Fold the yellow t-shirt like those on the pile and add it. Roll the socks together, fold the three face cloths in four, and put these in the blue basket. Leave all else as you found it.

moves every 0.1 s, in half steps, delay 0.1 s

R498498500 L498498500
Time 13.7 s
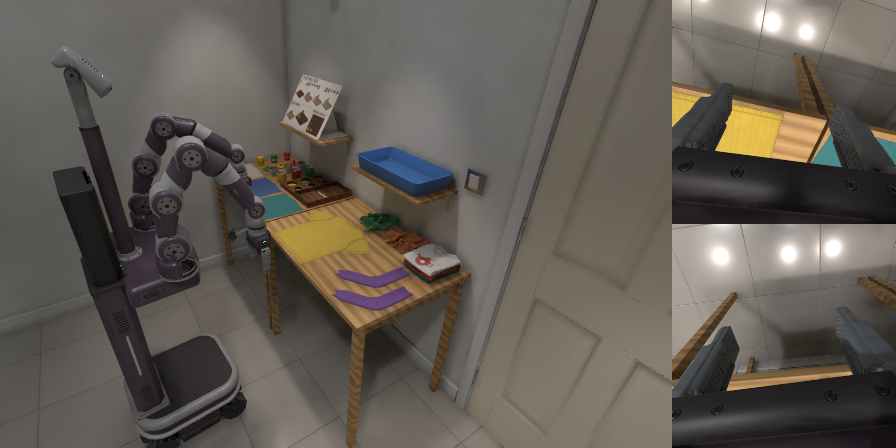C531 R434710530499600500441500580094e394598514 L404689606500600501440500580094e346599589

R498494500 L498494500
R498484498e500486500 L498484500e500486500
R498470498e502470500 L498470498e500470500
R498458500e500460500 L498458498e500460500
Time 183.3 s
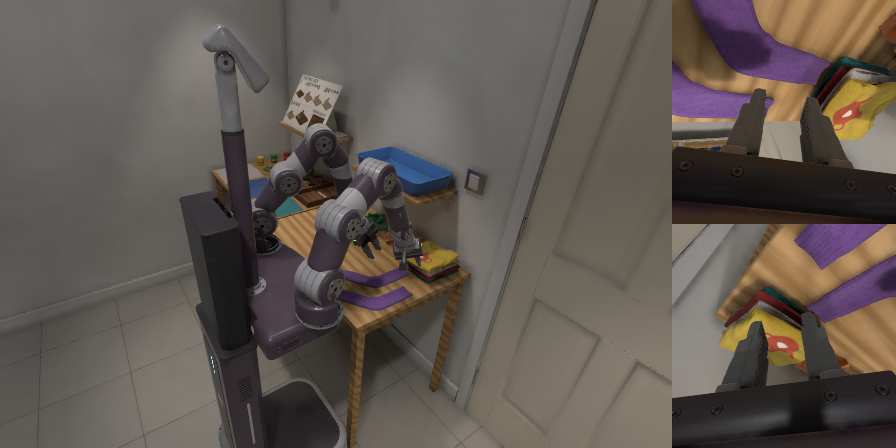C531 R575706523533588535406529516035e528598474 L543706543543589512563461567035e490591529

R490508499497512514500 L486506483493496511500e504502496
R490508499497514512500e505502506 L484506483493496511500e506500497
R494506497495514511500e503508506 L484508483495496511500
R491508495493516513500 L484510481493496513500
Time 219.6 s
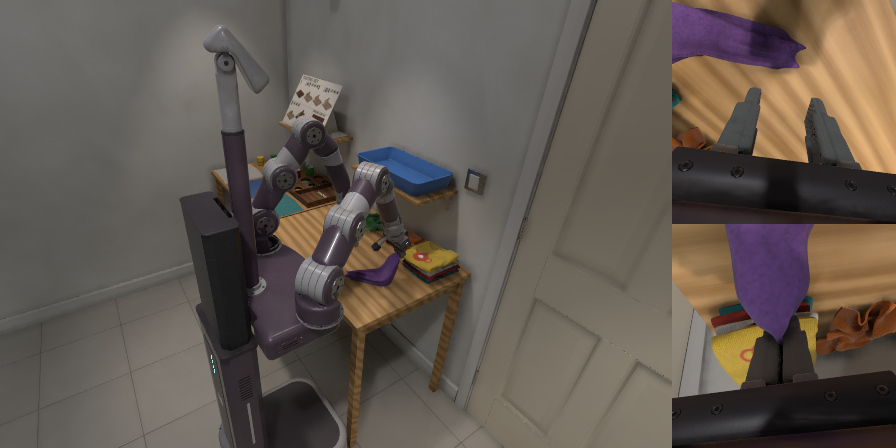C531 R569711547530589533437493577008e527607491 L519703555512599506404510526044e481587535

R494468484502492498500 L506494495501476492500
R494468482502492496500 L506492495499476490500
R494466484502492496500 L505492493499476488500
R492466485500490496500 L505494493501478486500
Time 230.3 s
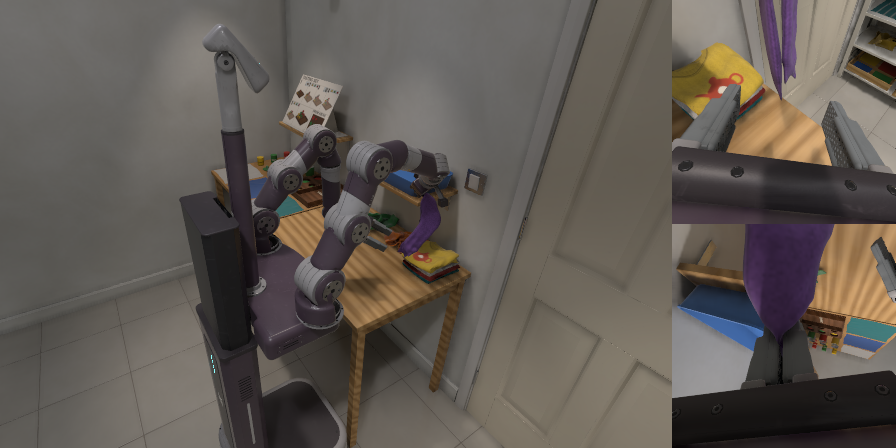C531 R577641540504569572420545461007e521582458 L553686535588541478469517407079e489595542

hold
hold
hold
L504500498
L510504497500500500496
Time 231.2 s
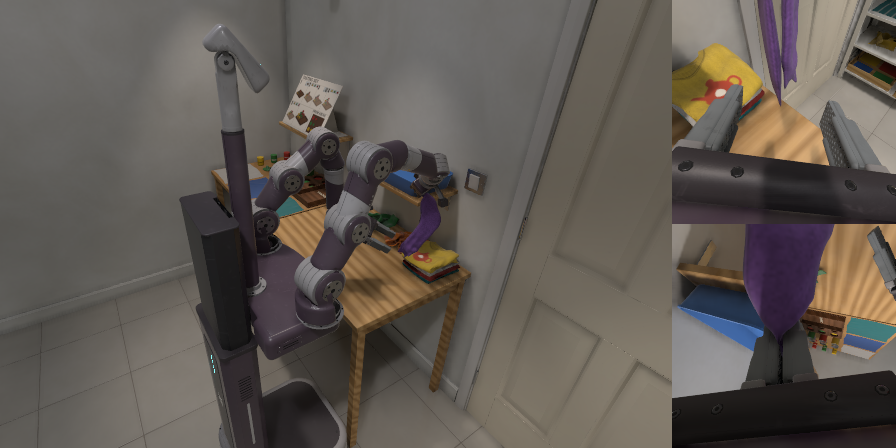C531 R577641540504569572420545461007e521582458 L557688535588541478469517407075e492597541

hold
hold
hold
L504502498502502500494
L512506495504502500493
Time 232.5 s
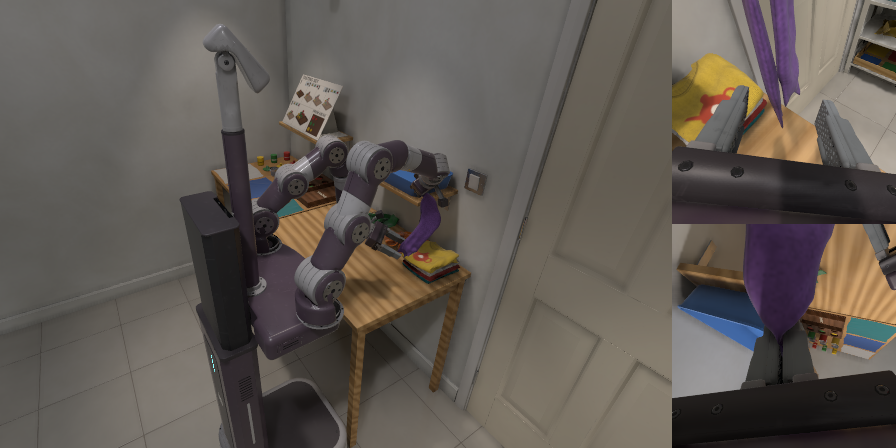C531 R577641540504569572420545461007e521582458 L567694532588542477465525410065e499603539

hold
hold
L506496497
L518496494
L533494489502500498500
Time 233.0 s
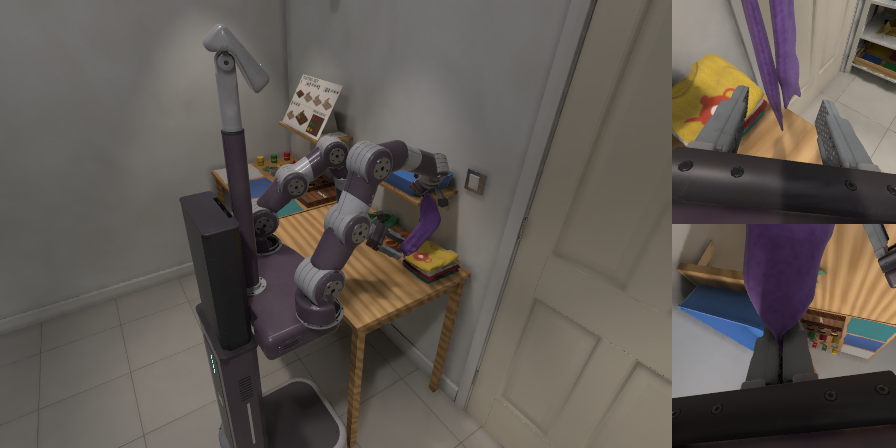C531 R577641540504569572420545461007e521582458 L567694532588542477465526410065e499604539

L541492488
L535492490502502500500
L521496494
L510496495
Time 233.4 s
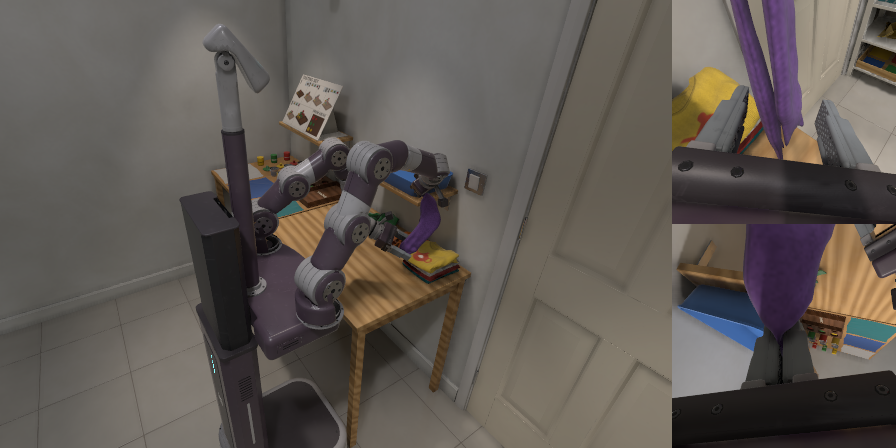C531 R577641540504569572420545461007e521582458 L576693530588541477464527411065e501605536

hold
hold
L498498500502500500477
hold
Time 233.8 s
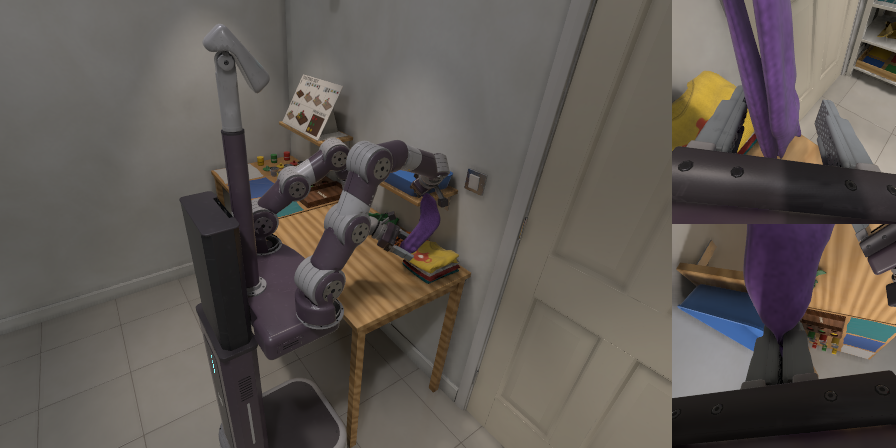C531 R577640540504569572420545461007e521582458 L577693529588541477464527411065e502605535

hold
hold
L498498500500500500476
hold
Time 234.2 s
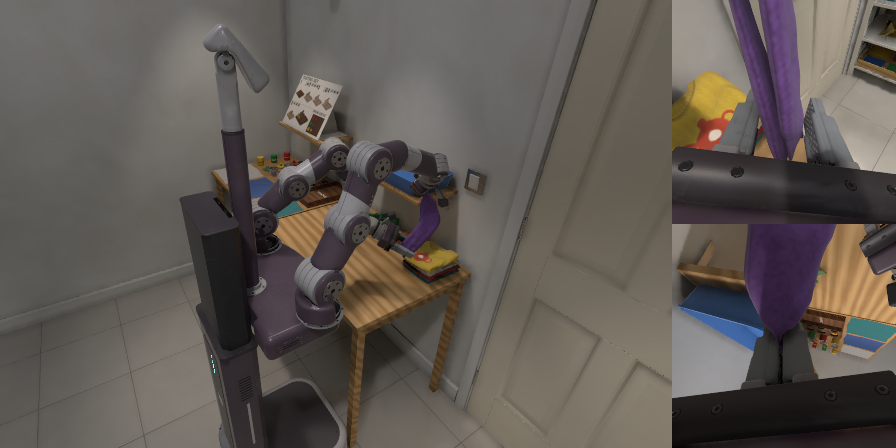C531 R577641540504569572420545461007e521582458 L577693530588542477464528411042e501605535

hold
hold
L498498498500500500482
hold
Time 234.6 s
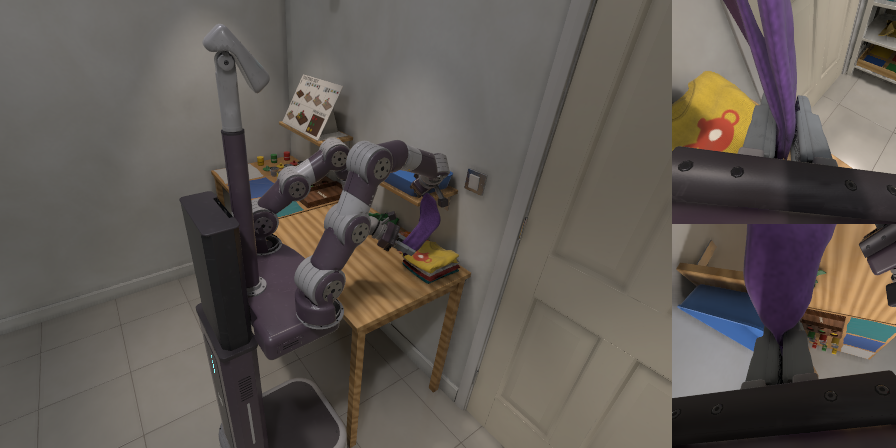C531 R577641540504569572420545461007e521582458 L577693530588542477464528411018e501605535

hold
hold
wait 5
L498500500506502497500
R496498496 L498500500512506495500
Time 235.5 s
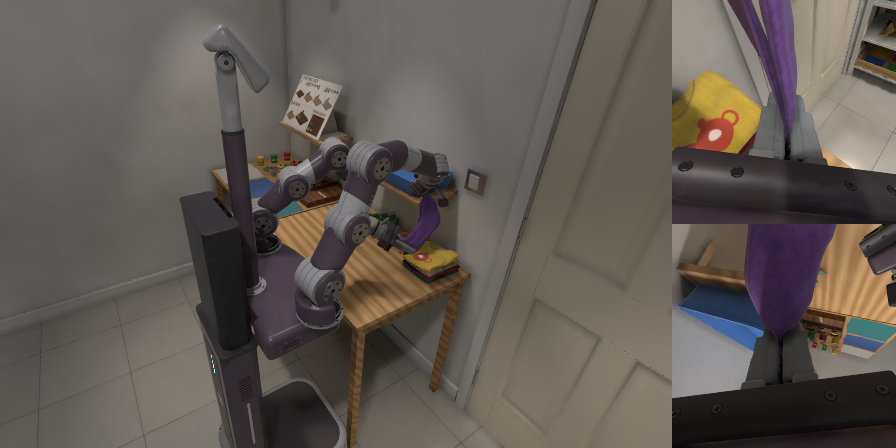C531 R577641540504569572420545461007e521582458 L577692530588542477464528411008e501605535

R495500494 L498498500518508494500
R497502494 L498498500523510492500
R497502492500502500500 L498500498527514489500
R495504490 L498500498529514489500
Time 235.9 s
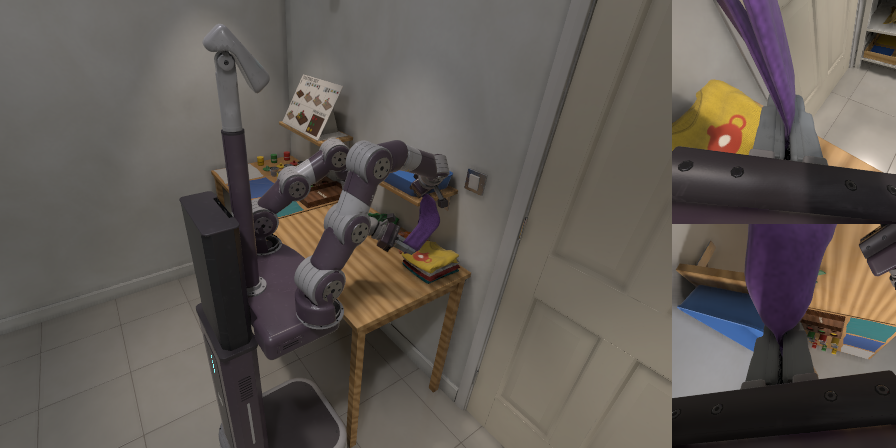C531 R577641539504569572420545461007e521582457 L577693530589541478461541418007e502605535

R495504488498502502500 L496502498529512487500
R495504486 L496502498529512485500
R495506486500502502500 L498502500529512485500
R495506486500504502500 L498502500529512485500
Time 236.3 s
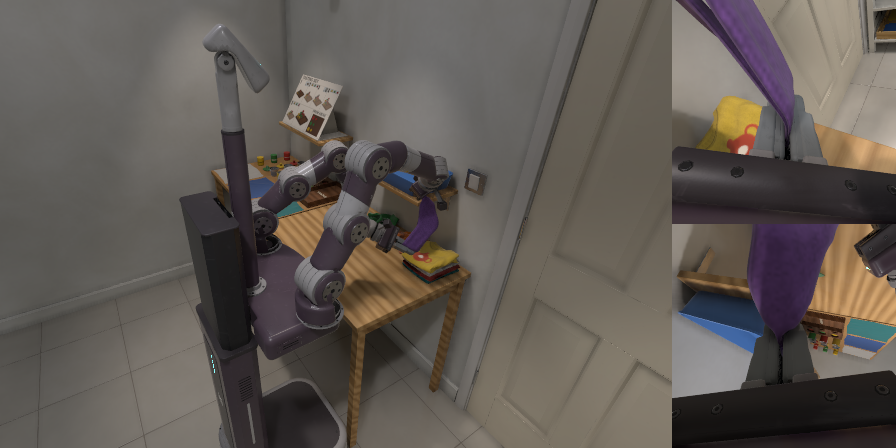C531 R576642537504570572418544462007e520581456 L577693530590537477458561433007e503607536

R493506487498504502500 L498504498529512485500
R492508485498504502500 L496504498529512485500
R494510484498504502500 L496504498530510483500
R494508484498504502500 L498504498530510483500
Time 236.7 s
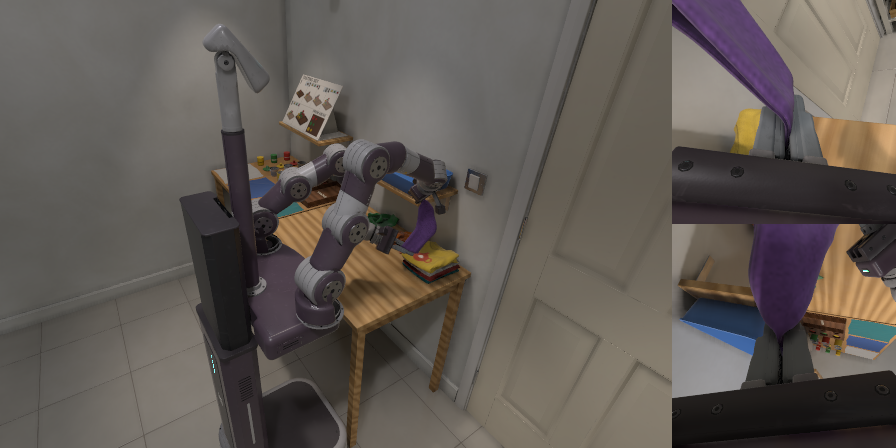C531 R575644534505570571416542465007e519580455 L577695530592532477460578452007e504610537

R494510484498504504500 L498504498528510483500
R494510484498504504500 L498504500528510483500
R492510485498506504500 L498504500528508483500
R492508485498506504500 L496504498528508483500
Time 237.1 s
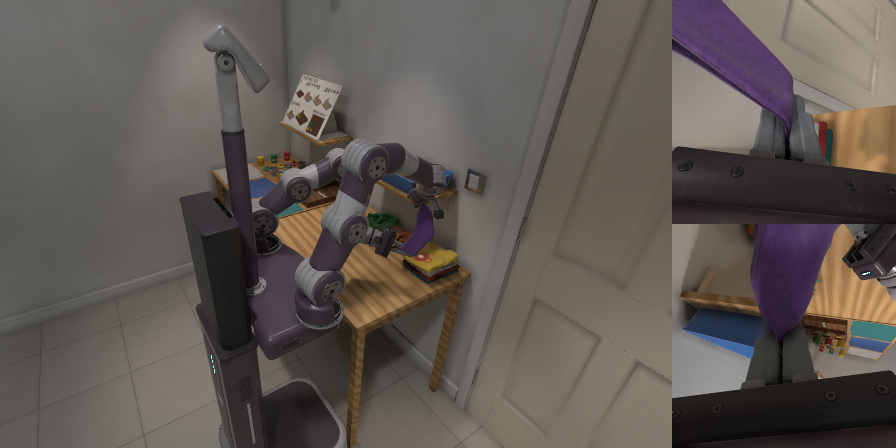C531 R575647530506571571414540467007e518579453 L577696529594525476469591474007e506615538

R495508486498506504500 L496504498530508481500
R495510486498506504500 L496504500530506481500
R495510488498506504500 L498504500530506483500
R495510488498506504500 L498502500530506483500
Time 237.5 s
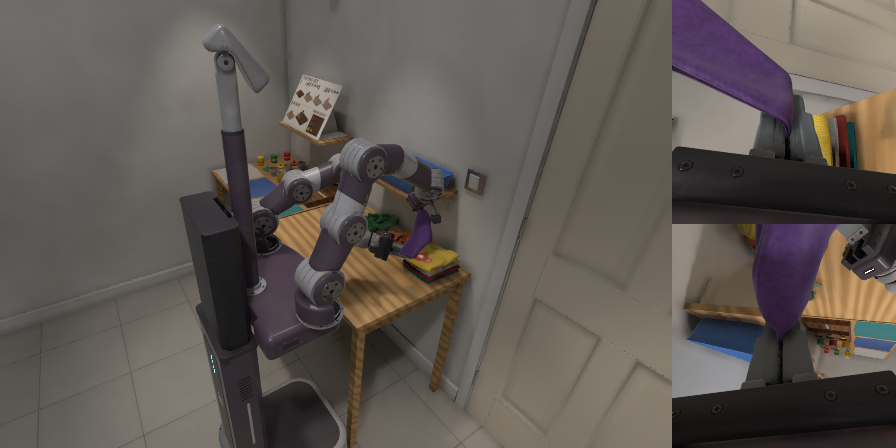C531 R574649528507571570412537471007e517579452 L576697529595518476481598497007e508620539

R495510490498508504500 L496504498531504485500
R495510490498508504500 L496504498531504485500
R495510492498506504500 L498502498531504485500
R495508494498506504500 L498502500531504485500
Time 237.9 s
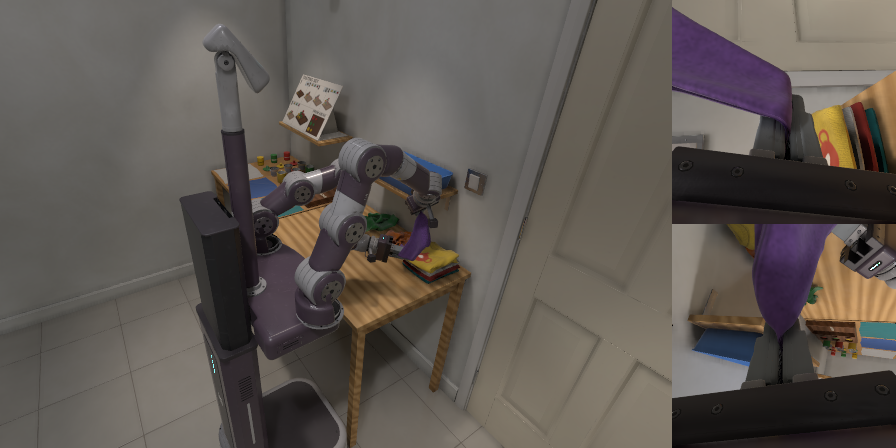C531 R573652525509572569409534476007e516578452 L576698529596512475493598521007e510624540

R496510496499508506500 L498502500531504487500
R498510496499508506500 L496502500531504487500
R498508496498508504500 L496500498533502487500
R496506496498508504500 L498498498533502489500
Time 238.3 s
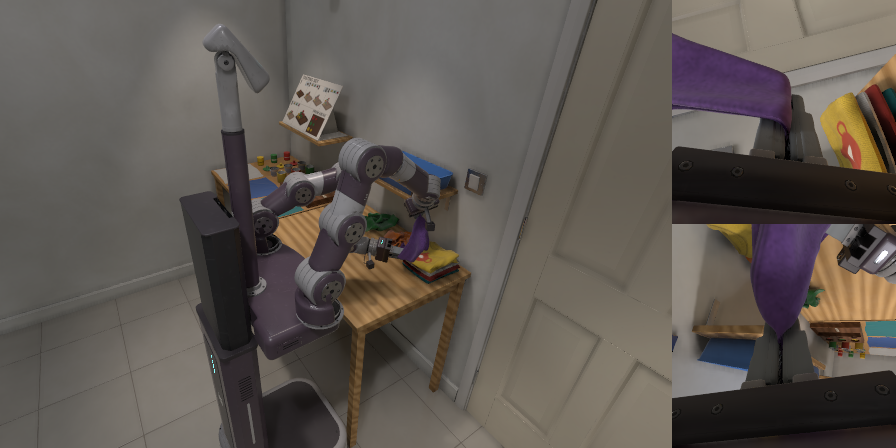C531 R573654525509573567407530481007e516578452 L576699529596508475504590543007e511627541

R496506496498508504500 L498500498531502491500
R498506496499508506500 L498500500531502491500
R498508496499510508500e504502502 L498498500539504490500e506500503
R498510498499512508500 L498498500549504487500
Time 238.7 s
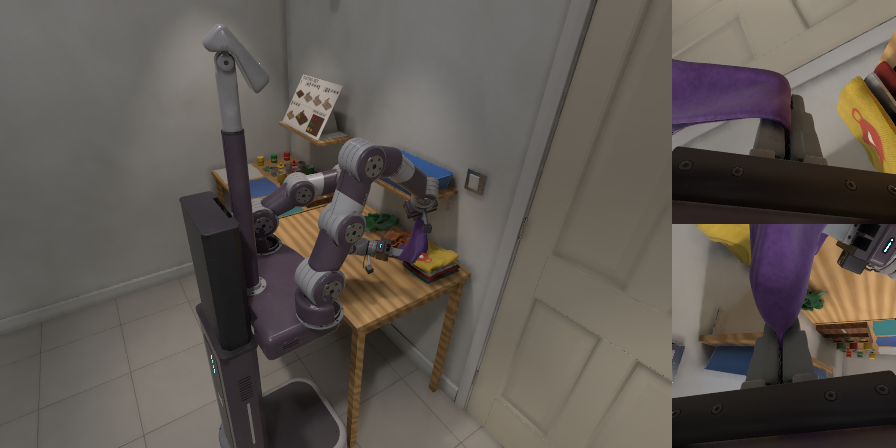C531 R572656524511574566404526486007e516578452 L576699529597506475511576564007e511628540

R496512498497514508500 L498498500555504486500
R496512498497516508500 L498498498561504484500
R498512498499516510500 L498498498563504484500
R498512498499514510500 L498498500561504484500
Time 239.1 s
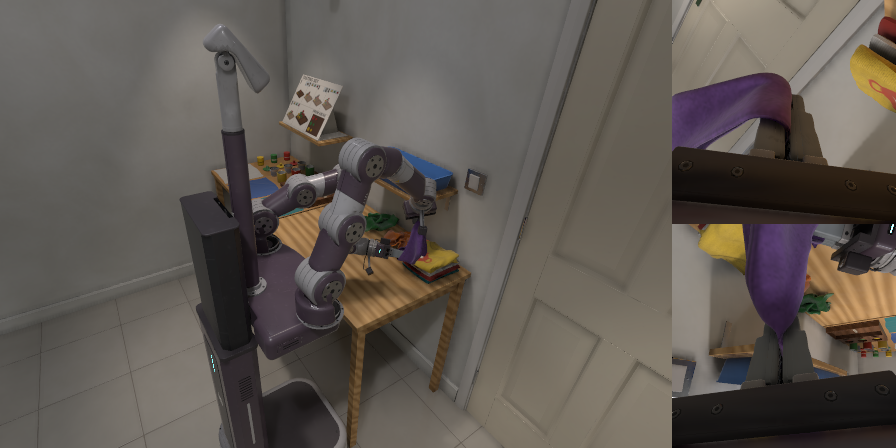C531 R572659524512576564402520496007e516579453 L576699529597506475520543588007e511628541

R498510500497514508500 L500498500557504486500
R498508500497512508500 L498498500549504487500
R498506498499508506500 L498498498539502490500
R498504498498506504500 L498498498529502493500
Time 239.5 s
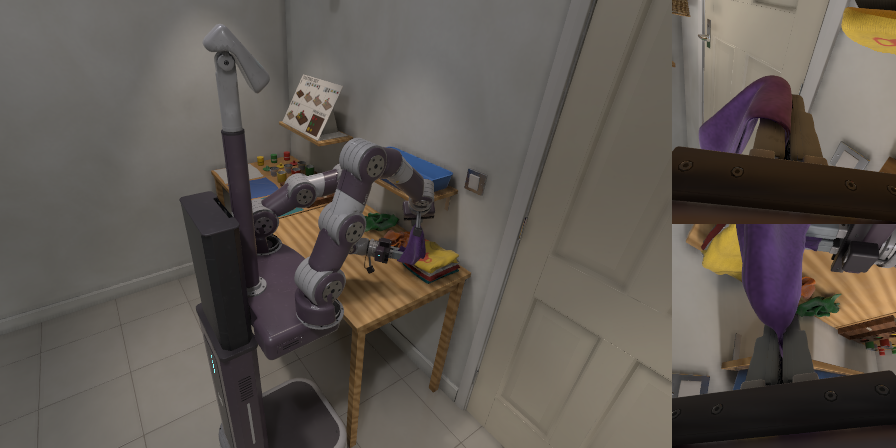C531 R572661524513578561401513506007e517579454 L576699529597506475525501597007e511628541

L498498498516502496500
L498498500506500497500
hold
hold
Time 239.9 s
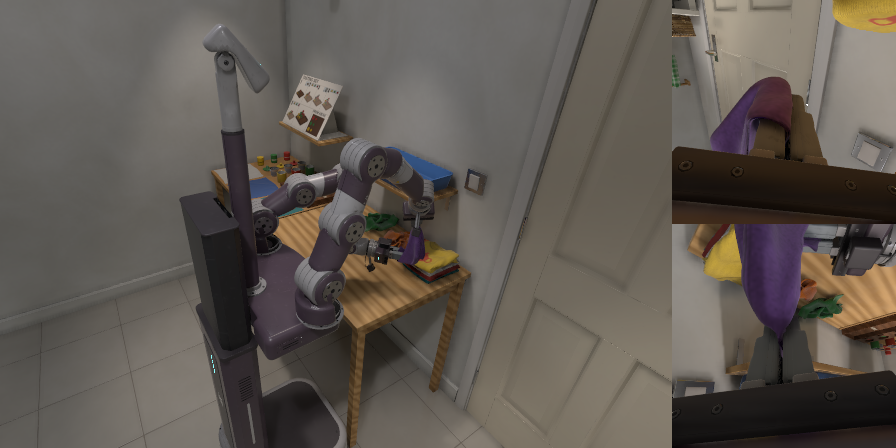C531 R572662524514579560401511508007e517579454 L576699529597506475526487596007e511628541

hold
hold
hold
hold
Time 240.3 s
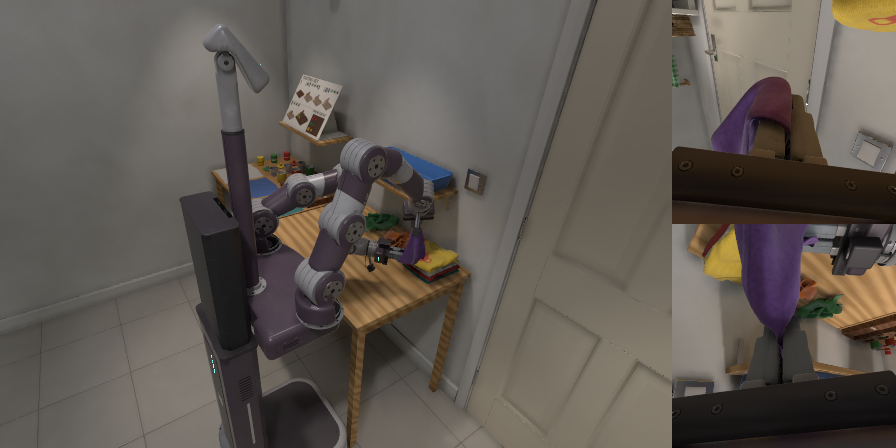C531 R572662524513579560401511508007e517579454 L576699529597506475525487596007e511628541

hold
hold
hold
hold
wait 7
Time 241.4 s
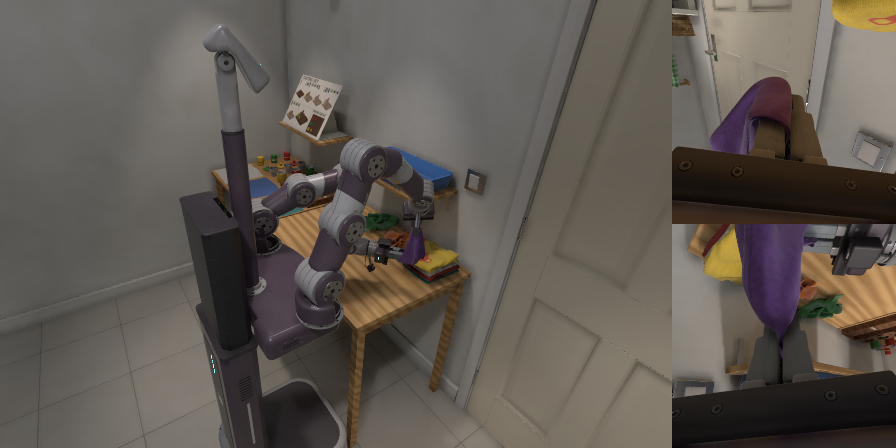C531 R572662524513579560401511508007e517579454 L576699529597506475525487596007e511628541

hold
hold
hold
hold
hold
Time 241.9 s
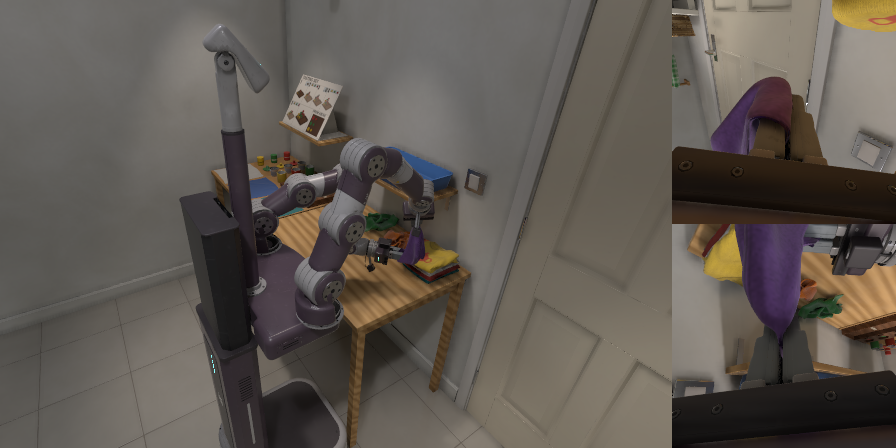C531 R572662524513579560401511508007e517579454 L576699529597506475525487596007e511628541

hold
hold
hold
hold
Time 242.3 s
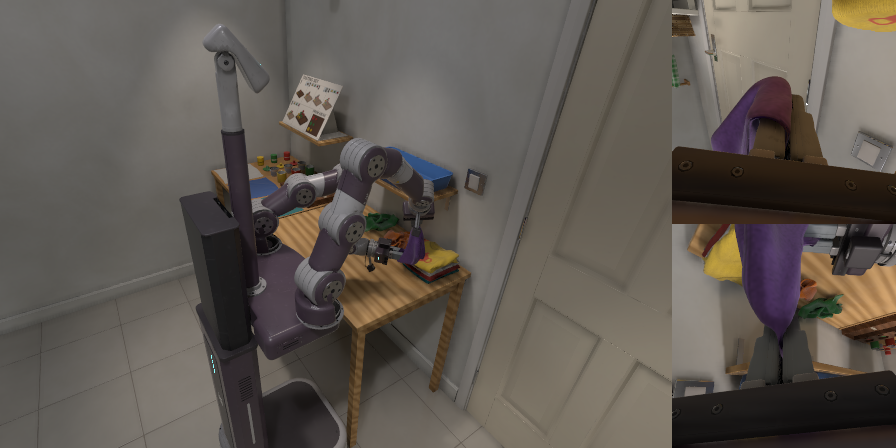C531 R572662524513579560401511508007e517579454 L576699529597506475525486596007e511628541

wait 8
R498498500500502500500 L498498500502500500500
R498500500500504502500 L498498500512500497500
R498504498500506504500 L498498500523502494500
R498508498500508504500 L498498498537504490500
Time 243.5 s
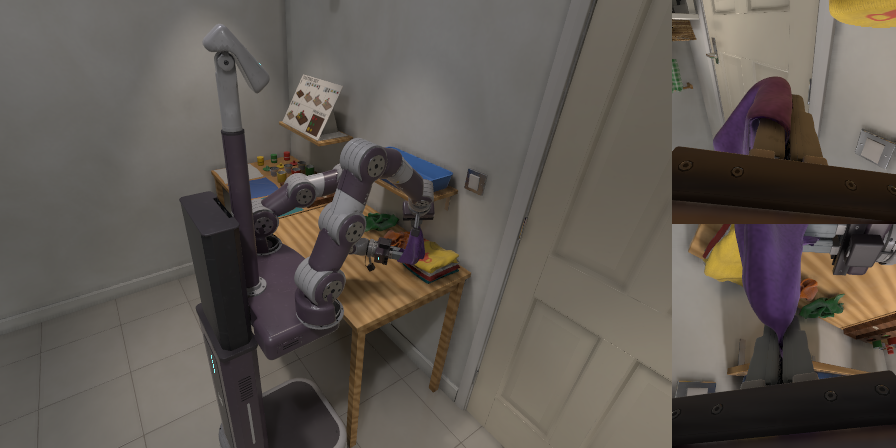C531 R572663524514579560401510510007e517579454 L576699529597506475525480595007e511628541

R498510498499510506500 L498498500549504489500
R498512500497510508500 L498498500559504486500
R498514500499510506500 L498500498565504483500
R498514498499510506500 L498500498567504483500
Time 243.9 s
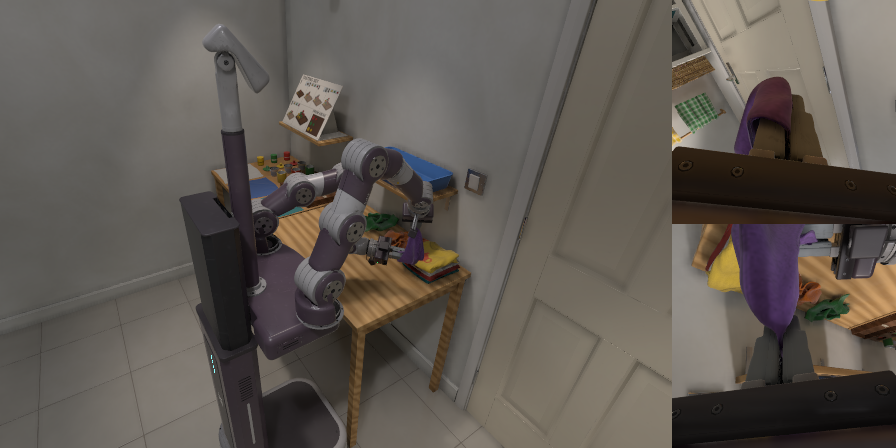C531 R572665524514580558402505517007e518580455 L576699529597507475524443579007e511627541

R498514498499510506500 L498498500568504481500
R498514498499508506500 L500498500570506481500
R498514498498506504500 L498498500571506483500
R498514500498504502500 L498498500573504483500
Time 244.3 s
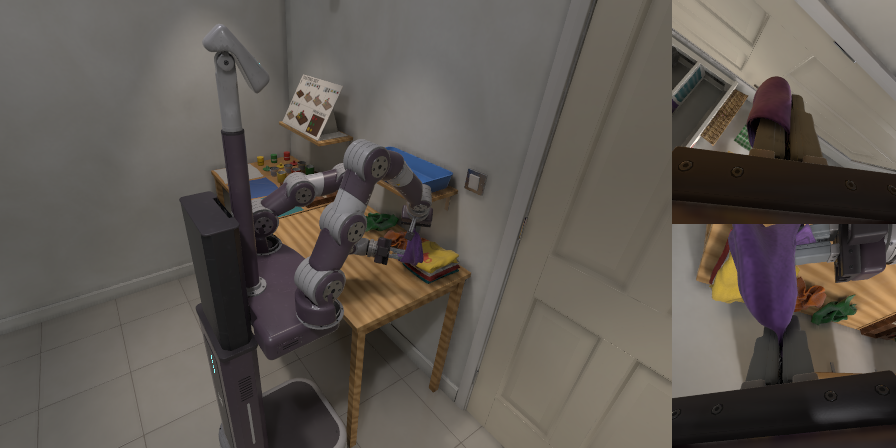C531 R572669524514582556403501524007e519581457 L576699529597506475516409538007e511628541

R498512500500504502500 L498498498572504481500
R498510498 L498498498570506481500
R498510498 L498498500571506483500
R498512498 L498498500573504483500
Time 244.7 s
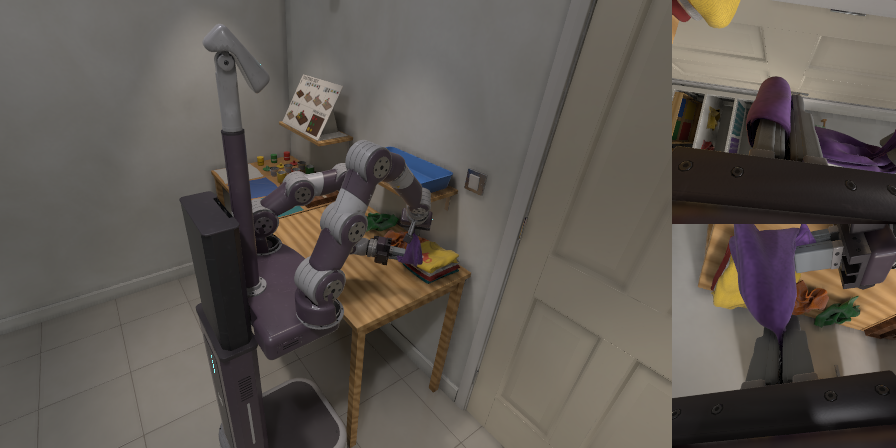C531 R572672524515582556403500526007e521581458 L576699529597506475503401485007e510628540

R498514498 L498498498572504481500
R498514498 L500498498570506481500
R498514500 L500498500571506483500
R498514500 L498498500569504483500
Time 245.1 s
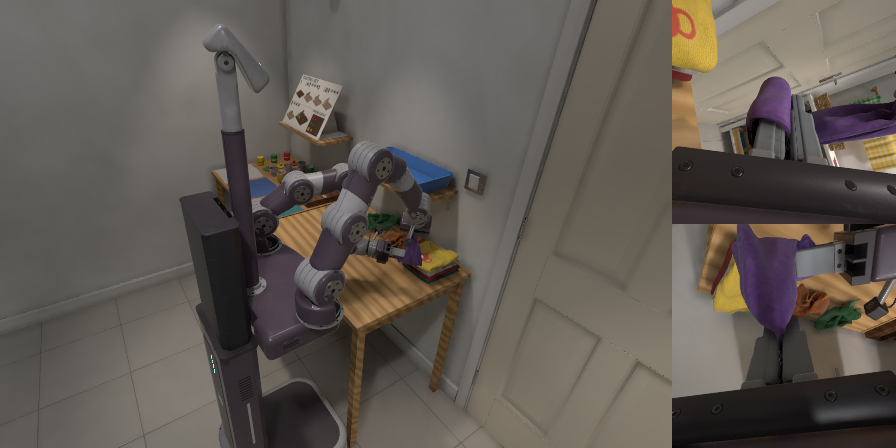C531 R572675524514582556403500526007e522582459 L576699529597507475489423437007e510628540

R498514498 L498498500567504483500
R498512498 L498498498559504484500
R498510498 L498498498547504487500
R498506498 L498498500535504490500
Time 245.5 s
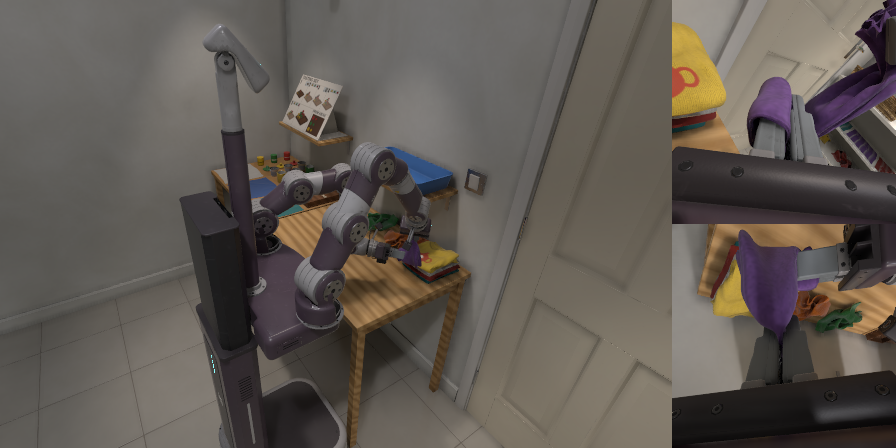C531 R572679524515582556403500526007e524584460 L576699529597506475480462410007e510628540

R498504498 L498498500525502493500
L498498500514500497500
hold
hold
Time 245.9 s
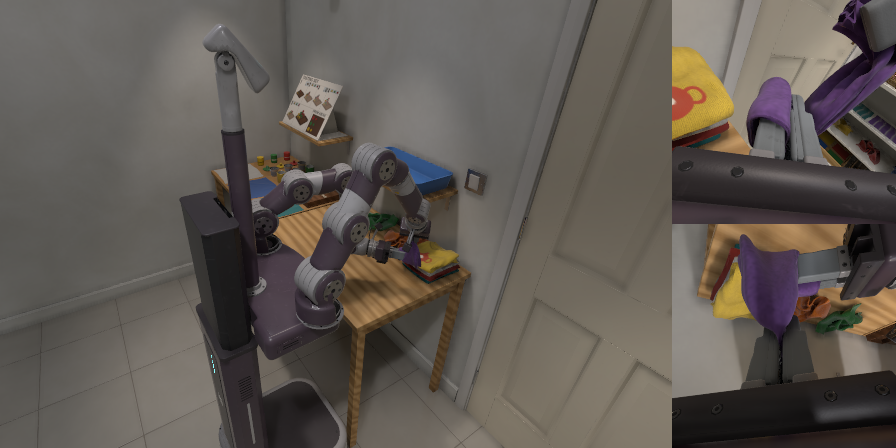C531 R572680524515582556403500526007e524584461 L576699529597507475478477405007e509628540

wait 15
L498498498
hold
hold
hold
hold
hold
hold
hold
hold
hold
hold
hold
hold
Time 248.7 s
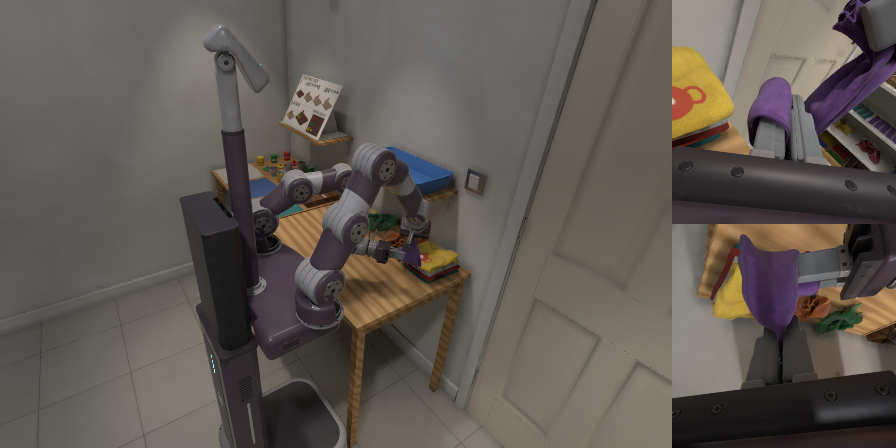C531 R572680524515582556403500526007e524584461 L576699529597507475478477405007e509628540

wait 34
R500498504498500500500
R503498510
R506498516496500500500
R508500521494500501500
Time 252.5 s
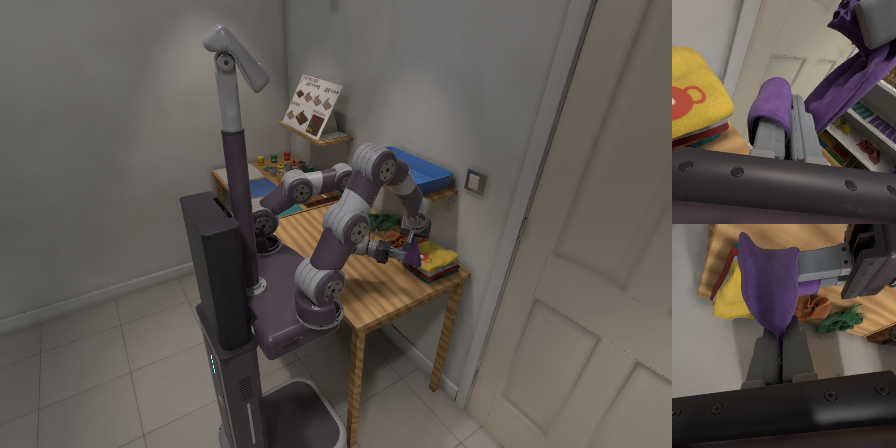C531 R573680525514582555403500526007e525584462 L576699529597507476478477405007e509628540

R508502523494500501500
R508502523496500500500
R506506523496500500500
R506510521494500501500
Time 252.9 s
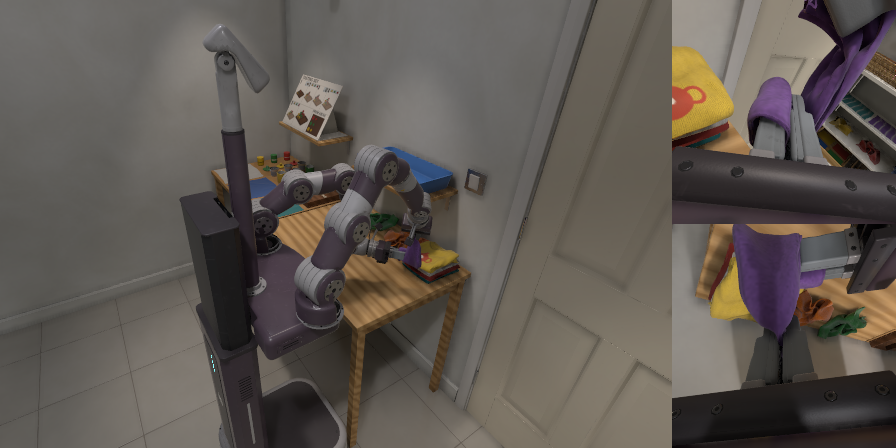C531 R575681530514585551403500525007e527587465 L576699529597507476478477405007e509628540

R506514521494500501500
R508516519496500500500
R506518518496500502500
R504520516494500503500
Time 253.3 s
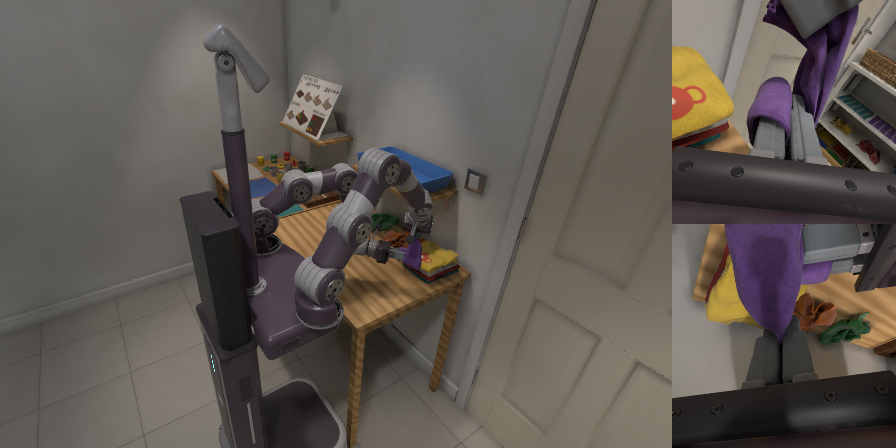C531 R577684535513587548403500525007e529591470 L576699529597507476478477405007e509628540

R504520516494500501500
R502522516494500501500
R501524514494500501500
R501522512494500501500
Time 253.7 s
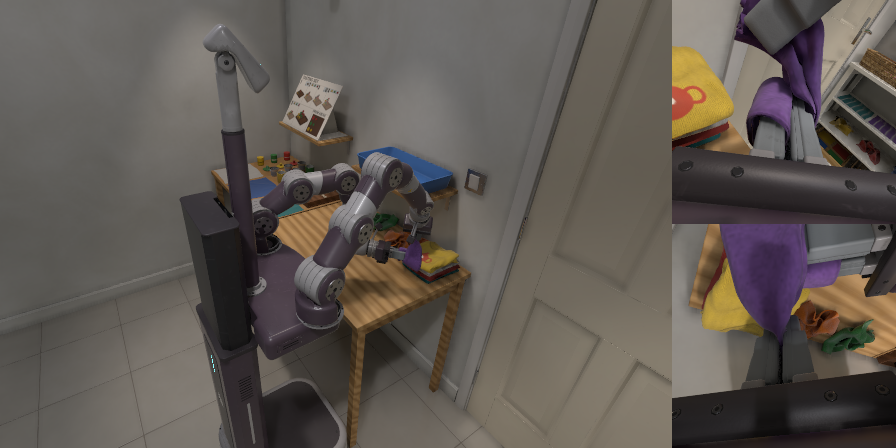C531 R578689538511589544403500525007e532595475 L576699529597507476478477405007e509628540

R499516508494500501500
R498510504496500500500
R498502500498500500500
R498500498
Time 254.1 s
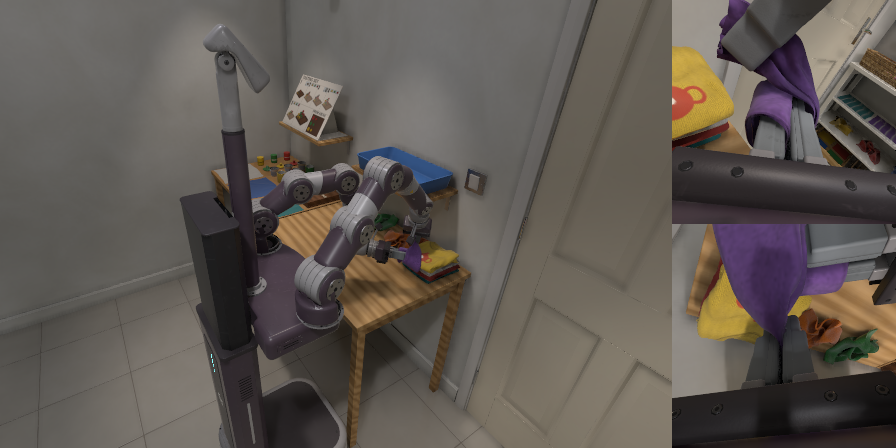C531 R579693541510591540403500525007e533599478 L576699529597507475478477405007e509628540

hold
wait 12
R498500500
R496504502
R496508502
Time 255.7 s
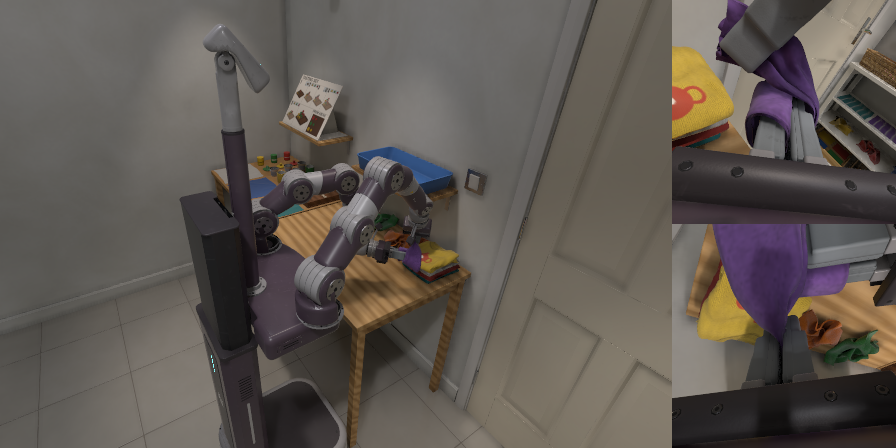C531 R579694541510591539403500525007e533599478 L576699529597507475478477405007e509628540

R496512504
R496510502
R496506502500500500521
hold
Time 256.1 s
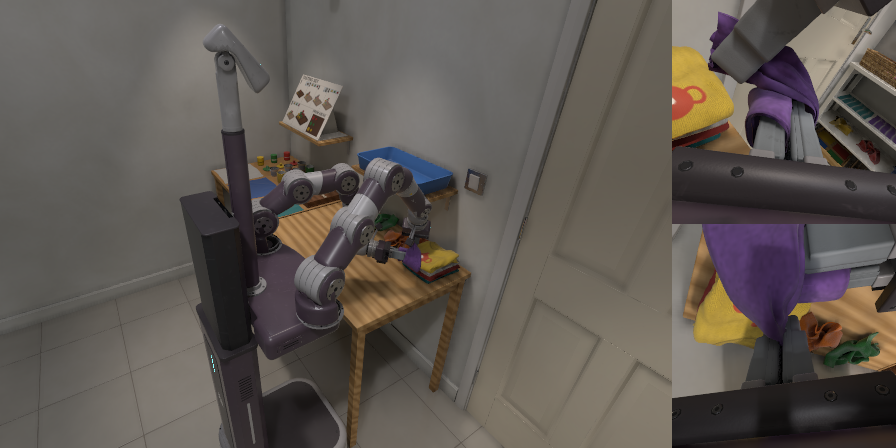C531 R578696542510591539403500525007e534600479 L576699529597507475478477405007e509628540

hold
R498498498
R498498498500500500526
hold
